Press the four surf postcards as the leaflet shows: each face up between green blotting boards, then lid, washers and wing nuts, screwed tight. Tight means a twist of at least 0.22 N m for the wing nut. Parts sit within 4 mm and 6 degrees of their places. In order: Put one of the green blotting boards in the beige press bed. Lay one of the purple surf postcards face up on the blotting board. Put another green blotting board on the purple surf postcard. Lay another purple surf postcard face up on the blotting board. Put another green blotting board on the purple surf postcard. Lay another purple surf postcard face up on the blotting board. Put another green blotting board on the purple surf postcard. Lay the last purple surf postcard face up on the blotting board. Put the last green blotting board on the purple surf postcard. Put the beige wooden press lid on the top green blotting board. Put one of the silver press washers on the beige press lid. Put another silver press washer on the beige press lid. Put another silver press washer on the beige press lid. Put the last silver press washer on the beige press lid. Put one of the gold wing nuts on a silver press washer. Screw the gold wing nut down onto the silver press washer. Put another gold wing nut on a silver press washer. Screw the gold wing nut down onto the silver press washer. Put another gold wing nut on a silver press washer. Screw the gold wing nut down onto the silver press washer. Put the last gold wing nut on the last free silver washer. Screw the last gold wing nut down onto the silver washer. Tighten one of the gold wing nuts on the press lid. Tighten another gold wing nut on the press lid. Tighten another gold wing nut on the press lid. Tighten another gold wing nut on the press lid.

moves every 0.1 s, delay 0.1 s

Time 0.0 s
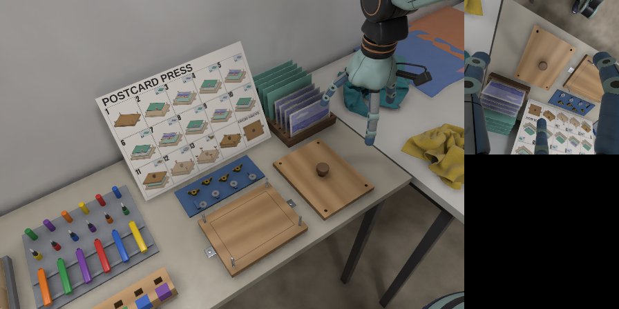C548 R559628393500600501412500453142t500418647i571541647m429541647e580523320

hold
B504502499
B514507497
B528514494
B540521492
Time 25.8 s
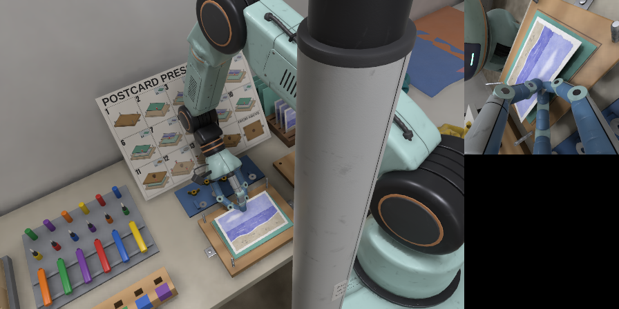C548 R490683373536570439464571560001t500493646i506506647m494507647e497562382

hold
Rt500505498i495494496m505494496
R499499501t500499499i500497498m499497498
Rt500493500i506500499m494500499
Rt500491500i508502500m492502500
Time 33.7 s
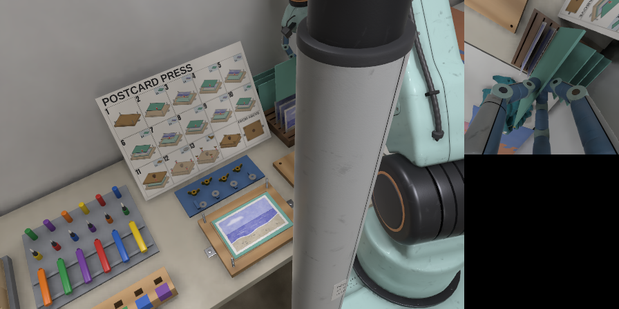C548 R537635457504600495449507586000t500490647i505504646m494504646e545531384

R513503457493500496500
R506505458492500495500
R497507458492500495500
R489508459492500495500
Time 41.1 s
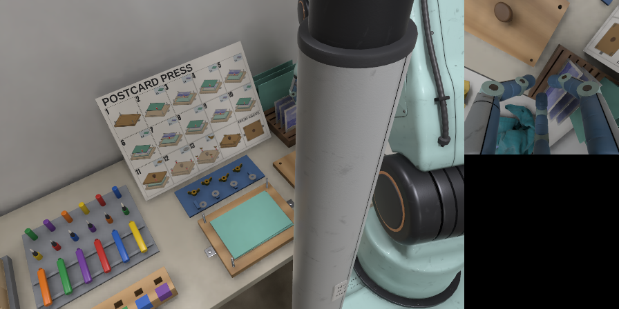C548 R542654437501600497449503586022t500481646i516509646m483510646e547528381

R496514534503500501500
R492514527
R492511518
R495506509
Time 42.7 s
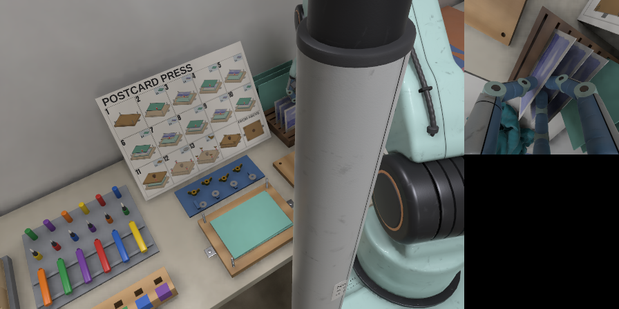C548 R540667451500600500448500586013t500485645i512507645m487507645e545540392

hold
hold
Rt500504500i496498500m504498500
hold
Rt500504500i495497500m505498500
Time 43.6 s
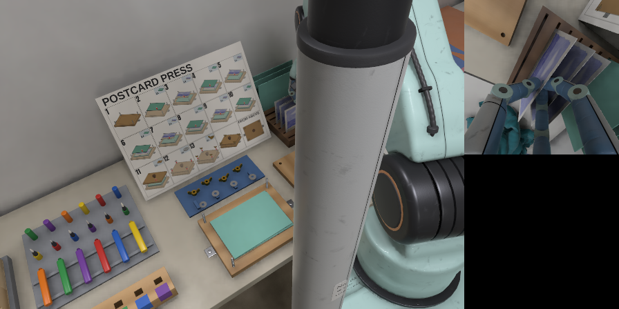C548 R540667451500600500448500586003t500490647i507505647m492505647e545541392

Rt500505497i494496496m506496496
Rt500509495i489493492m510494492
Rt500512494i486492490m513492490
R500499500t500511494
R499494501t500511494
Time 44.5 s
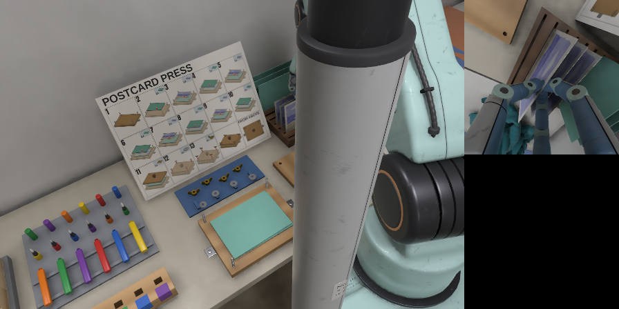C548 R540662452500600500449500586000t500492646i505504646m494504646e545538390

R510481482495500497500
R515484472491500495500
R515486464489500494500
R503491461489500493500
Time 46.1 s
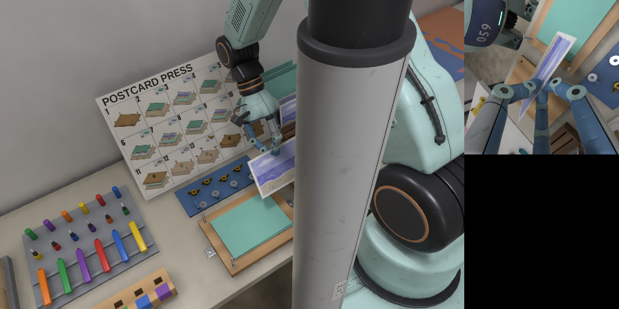C548 R508655389530582452458557571000t500492646i505504646m494504646e516534376

R466516468491501496500
R469522474492501496500
R474525481494500497500
R481521487496500499500
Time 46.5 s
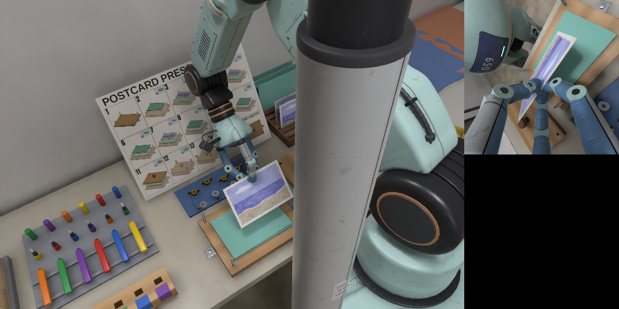C548 R494662376536573442463568563000t500492646i505504646m494504646e504546377

R489514493498501500500
R495506497499501500500
hold
R500500500
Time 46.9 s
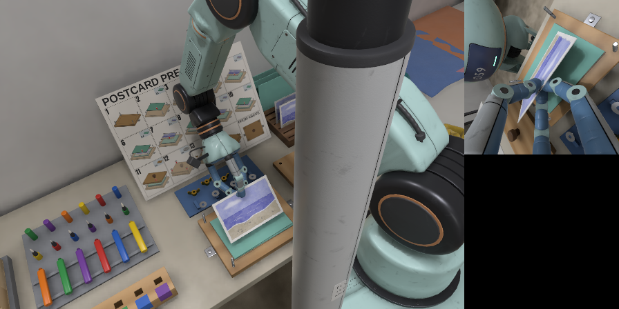C548 R490667373536571440464570561000t500492646i505504646m494504646e501550377

hold
R501501500
R503503496
R505505492
R506507490
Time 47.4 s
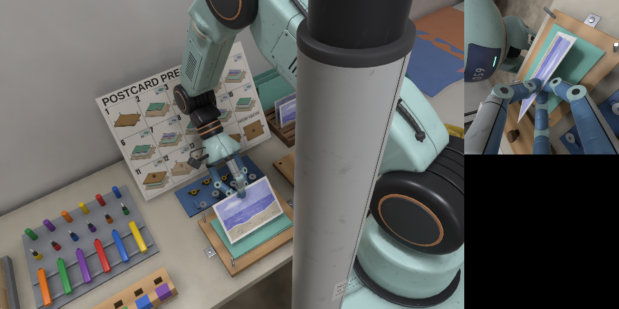C548 R491668372536571440464570561000t500492646i505504646m494504646e501550377

R506510491500501501500
R501514498
R496517506
R495519509
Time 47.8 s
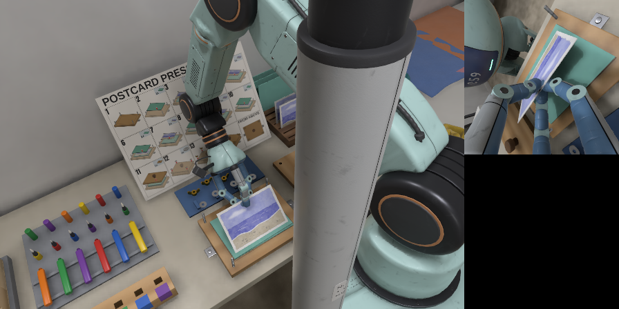C548 R492672369535571439463570561000t500492646i505504646m494504646e500551378

R495520508
R497517506500500500500
R498513504
R499507502t500508496i489492493m510493493
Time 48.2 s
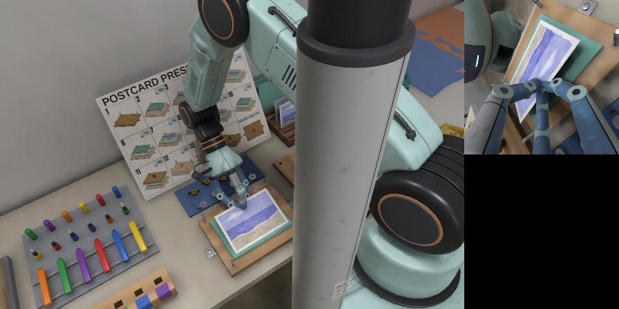C548 R490680372536571439464571561000t500492646i505505646m494505646e498560381

Rt500505498i494494496m506495496
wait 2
Rt500504498i495495496m505495497
R499500500t500499499i500498498m500498498
R499499501t500494500i506501499m494501499
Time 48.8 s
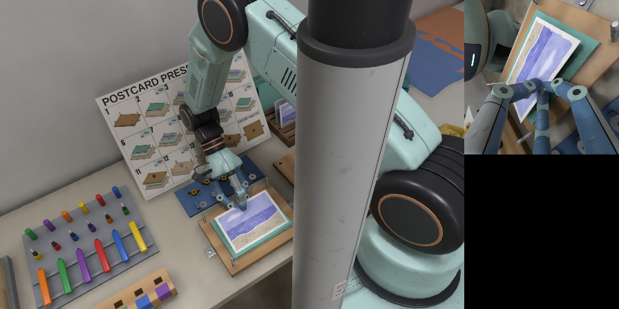C548 R490682373535571439464571561001t500491646i506506647m494506647e497561382

R499499501501500500500t500492501i508503500m492502500
Rt500493501i508503501m492503501
R500499501i505502501m496502501
Rt500499500
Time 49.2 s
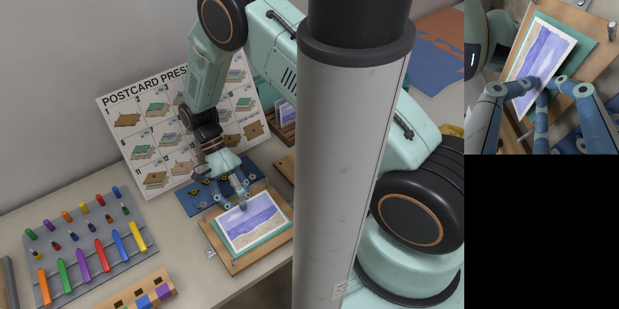C548 R490682373535571439464570561017t500483647i514508647m486508647e497561381

R498499503t500501500
R493499510505500503500
R489496518510500506500
R492484515512500507500i499500500
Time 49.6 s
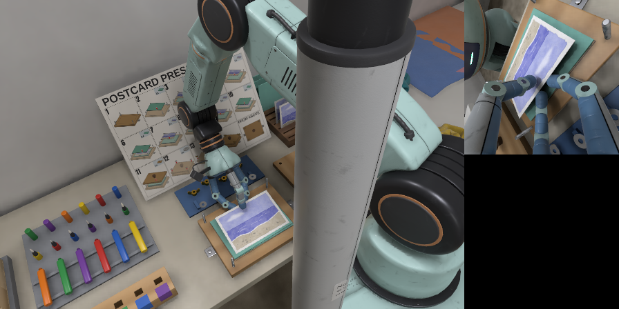C548 R488681375534574441463568563018t500483647i515509647m485508647e497560381

R498472507512500507500
R510465500512500507500
R523465497512499507500
R531467503512499507500
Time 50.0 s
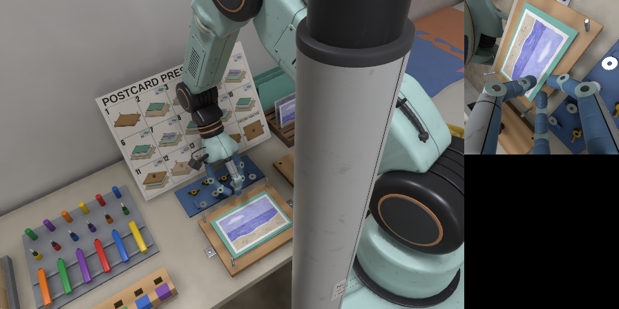C548 R488671380526586456456551574017t500483647i514509647m485508647e504543375

R533472512511500506500
R533479524509500505500
R532485533507500504500
R533489540507499504500
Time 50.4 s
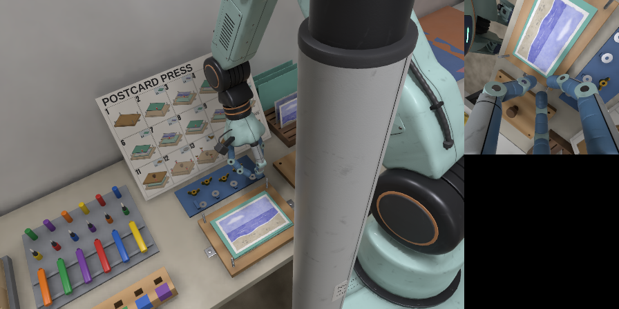C548 R501659385517594471452533581017t500483647i514508647m485508647e519526368

R532491542507499503500
R533492543506500503500
R532492542506500503500
R533492543507500503500
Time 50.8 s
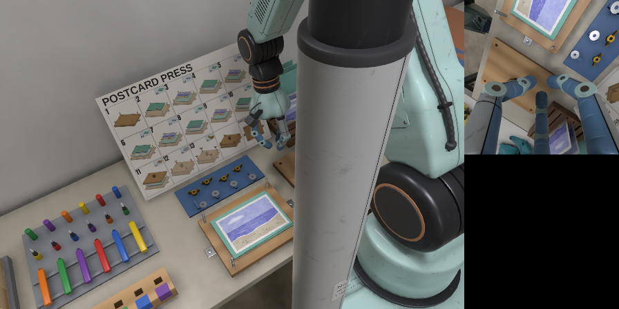C548 R517655405510598481450522584017t500483647i514508647m485508647e533523371

R533492543507500503500
R532492542507500503500
R531492542507500503500
R529493544506500503500
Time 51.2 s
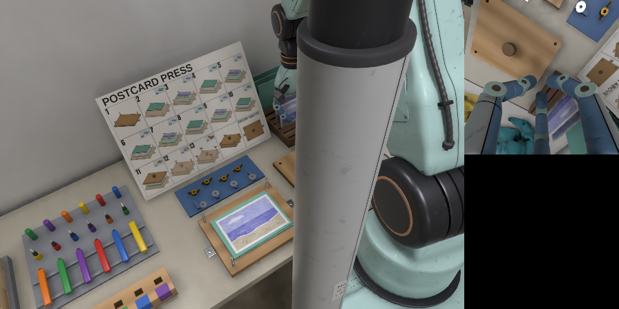C548 R532651424505599491449510585017t500483647i514508647m485508647e542523374

R523495543505500503500
R514498544505500502500
R505501544504500501500
R493505544503500501500
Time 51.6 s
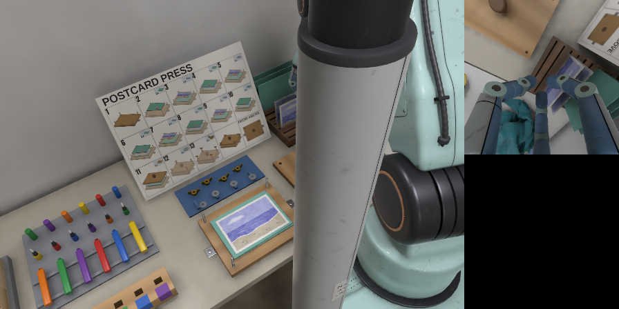C548 R540649441501600497449503586017t500483647i514508647m485508647e546526380

R484508545
R477510546
R473511545
R473511542
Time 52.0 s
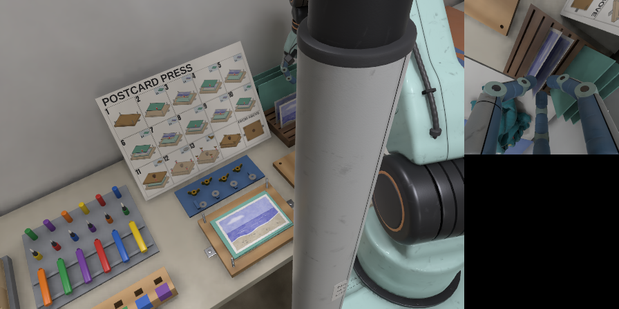C548 R533652463500600499449501586017t500483647i514508647m485508647e542543394

R477509537
R483507527
R490504517
R495502508
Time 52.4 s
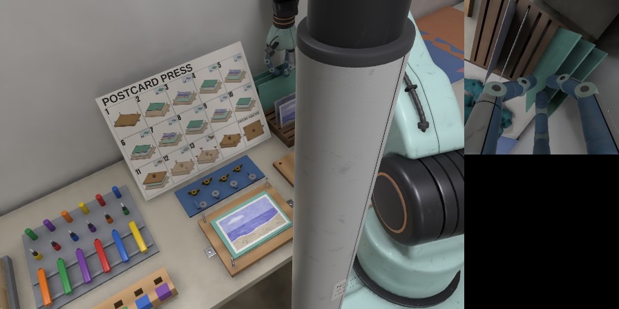C548 R525656476500600499449501586017t500483647i514508647m485508647e539554400

hold
hold
hold
R500505500
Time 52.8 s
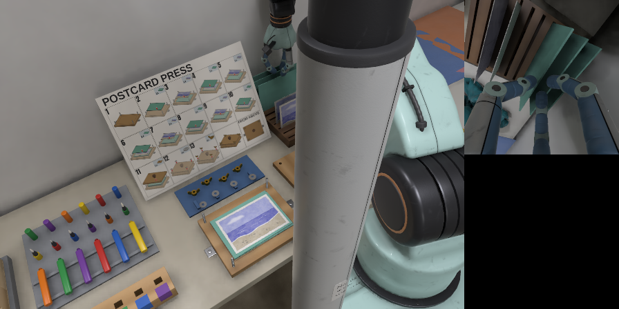C548 R524656478500600500449500586017t500483647i514508647m485508647e538556401

R500510500
R500514499501499500500
R500514499
R500512499500500500500
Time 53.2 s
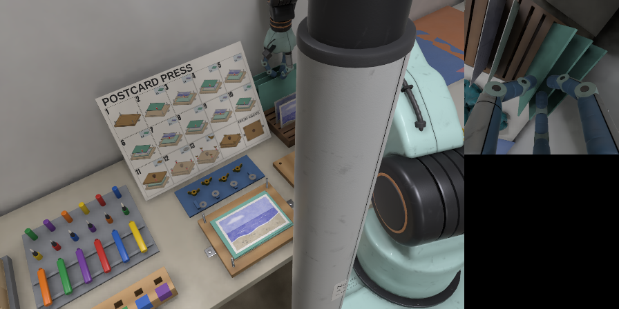C548 R524660478500600500448500586017t500483647i514508647m485508647e538558401

R500510499
R501506499
Ri501501500
hold
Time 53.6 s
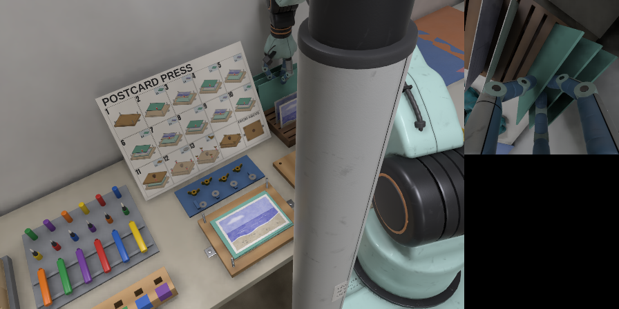C548 R524664477500600500448500586016t500483647i514507647m486507646e538559402

hold
Rt500506500i496499500m504499500
hold
Rt500506500i495498500m505499500
Rt500506500i495498500m505498500
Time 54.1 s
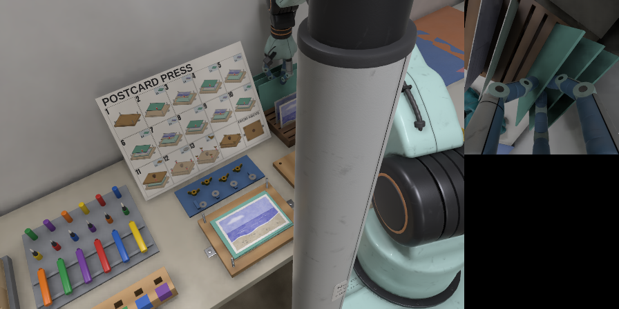C548 R524664477500600500448500586009t500488647i511506647m488506647e538559402

Rt500500499i495498500
Ri495497500m505497500
Ri494496499m506496499
Rt500503499i498498498m502498498
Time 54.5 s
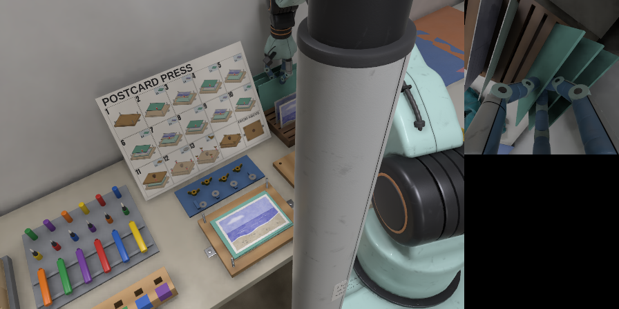C548 R524664477500600500448500586005t500488647i508505648m492505647e538560402

Rt500507497i493496495m506496495
Rt500511495i489493492m511494492
R500499500t500512494i486492491m513492491
R499494501
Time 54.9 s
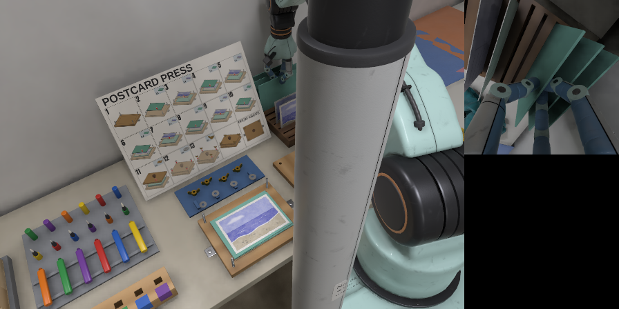C548 R524664477500600500448500586001t500489646i506504646m493504646e538560402

R499487501
R499478501
R500470500
R500460500
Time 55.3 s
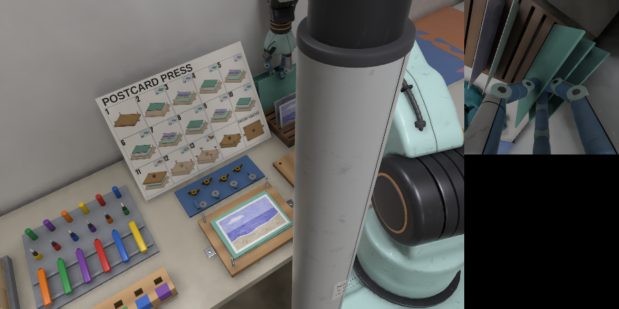C548 R524657478500600500448500586000t500490646i505504646m494504646e538555400

R501453499
R502457496
R505465492499500500500
R511479482497500499500
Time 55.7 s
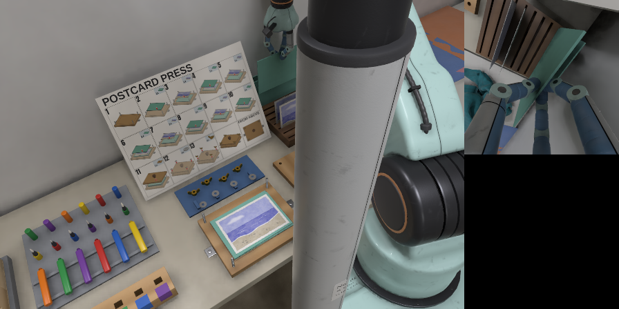C548 R524639476500600501448500586000t500490646i505504646m494504646e540546395

R518491471496500498500
R524497462496500497500
R527499457495500497500
R527500454494500497500
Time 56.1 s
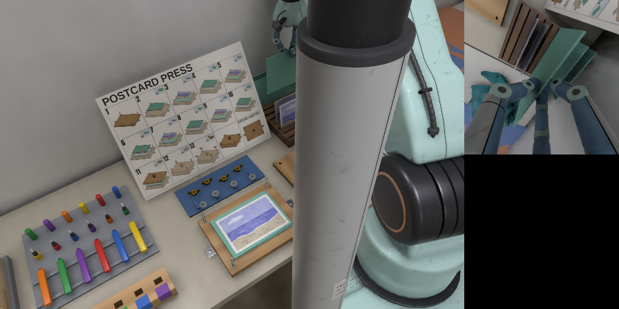C548 R533635463503600496448505585000t500490646i505504646m494504646e544534387

R524501454494500497500
R518502455494500496500
R511503455493500496500
R501505456493501496500
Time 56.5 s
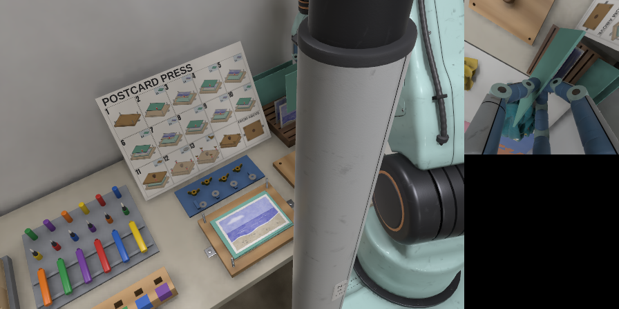C548 R542635443508599488449514585000t500490646i505504646m494504646e546524377

R493507458492500495500
R484509459491500494500
R476510460491500495500
R470512459490500495500
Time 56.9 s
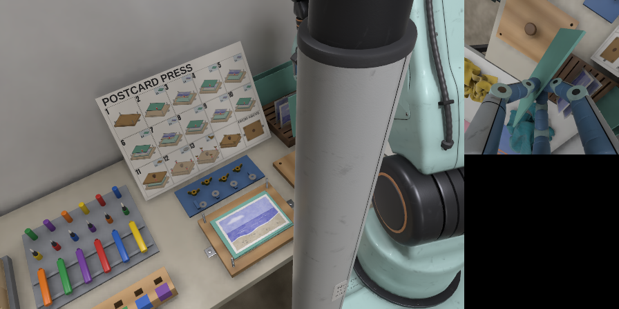C548 R539638426513597478450525583000t500490646i505504646m494504646e543522374

R466512459490500494500
R465512461490500494500
R465513460490500495500
R466513460490500495500
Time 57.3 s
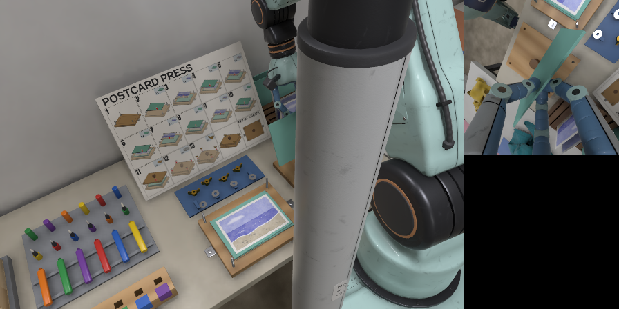C548 R524644406523590464453543577000t500490646i505504646m494504646e531525373

R465513460490501495500
R465513460490501495500
R465513461491500495500
R465517463491500495500
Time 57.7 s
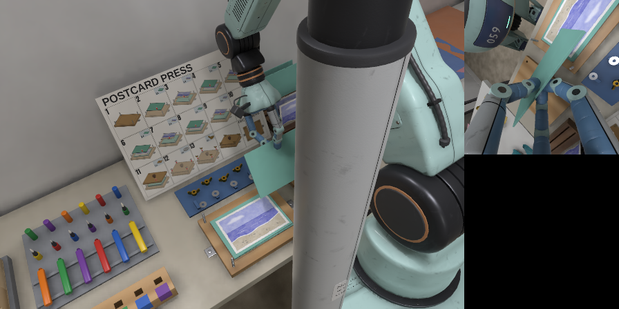C548 R509649388530582451458557571000t500490646i505504646m494504646e518531373

R467521467491501496500
R470525474492501497500
R474526480494500497500
R480522487496501498500
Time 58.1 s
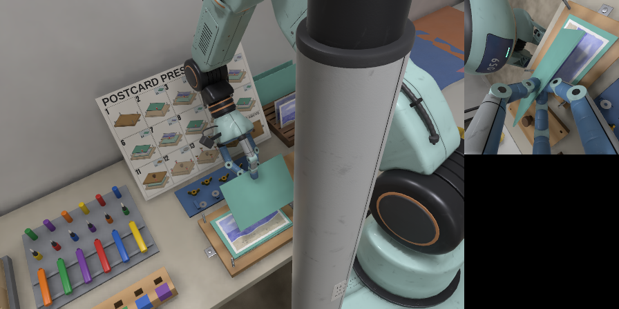C548 R496657376535574443462567564000t500490646i505504646m494504646e508539374

R488515493497501499500
R495507497
hold
hold
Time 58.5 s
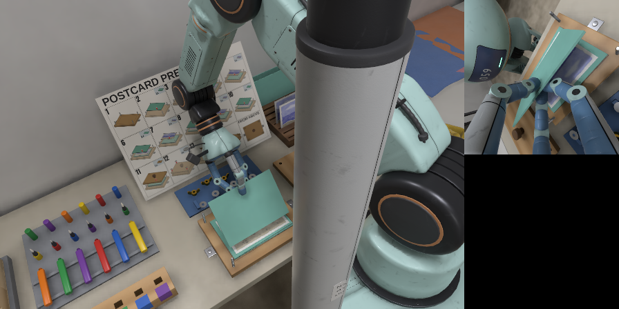C548 R491664372537571440464571561000t500490646i505504646m494504646e502547376

R502502497500500501500
R505505493500499502500
R506508490499499502500
R505510491
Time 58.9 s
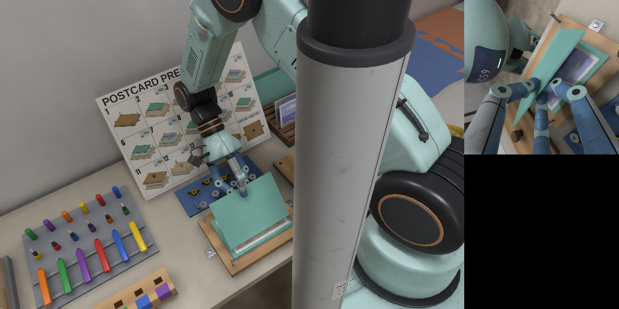C548 R492665370536571440462570560000t500490646i505504646m494504646e502546376

R501513498
R497515506
R494518510500500501500
R494520510
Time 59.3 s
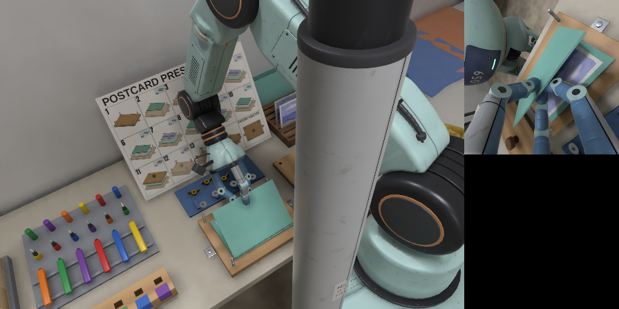C548 R492671370535571439462570560000t500490646i505504646m494504646e500552378

R495520509
R496518507
R497514504
R498511503
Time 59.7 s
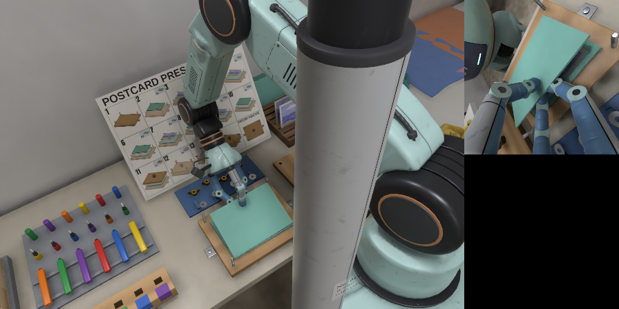C548 R490678373535571439461571559001t500490646i505505647m494505646e498558381

R499507501t500507497i492493494m508494495
Rt500505498i494493495m506494496
Rm506494496
hold
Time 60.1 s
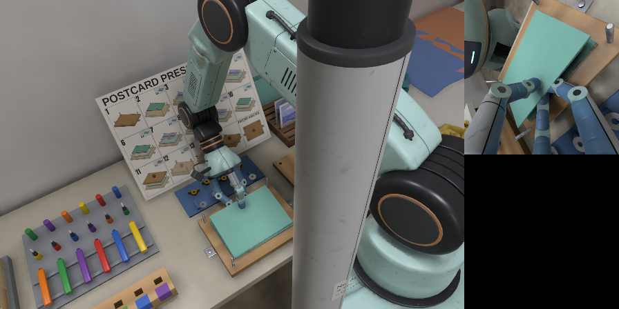C548 R489681374535571439461571559003t500490646i505507647m493507647e497561382

Ri494493496
R500500501501500499500t500502499i498495497m502496497
R499500501t500496500i505499499m496500499
R499500501502500499500t500492501i510502500m491502500
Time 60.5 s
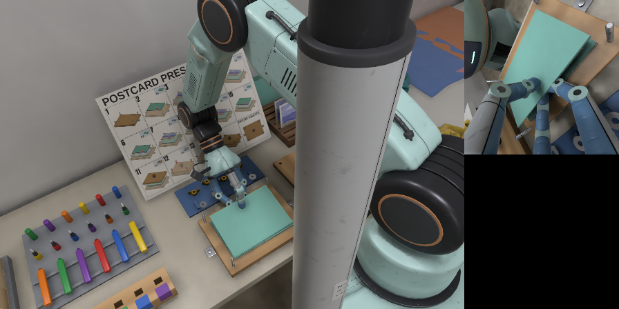C548 R489681374536571439462571560005t500488646i507507646m492507646e497561382

R499500501t500493501i510503500m491503500
R500499501t500494501i509503501m492503501
R500499501t500498500i504501500m497501500
R499499501i501500500
